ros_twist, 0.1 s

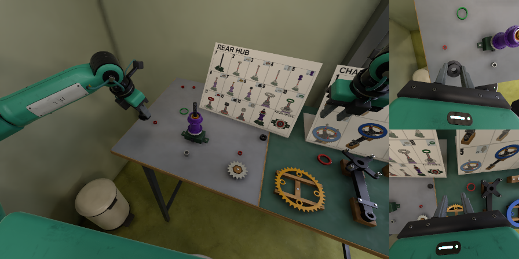R 584 -302 218, 33 -4 -94, -10 -100 1, 33. L 571 300 134, 29 -16 -94, -47 -88 0, 31. Base. Camera 133 17 558, 67 14 -73, 20 -98 0

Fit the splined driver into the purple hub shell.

right_twist: {linear: {x: 0.000, y: 0.000, z: 0.000}, angular: {x: 0.00, y: 0.00, z: 0.00}}
right_gripper: {position: 0.033}
left_twist: {linear: {x: 0.005, y: -0.155, z: 0.160}, angular: {x: 0.00, y: 0.00, z: -0.44}}
left_gripper: {position: 0.021}
cmd_vel: {linear: {x: 0.000, y: 0.000}, angular: {z: 0.00}}
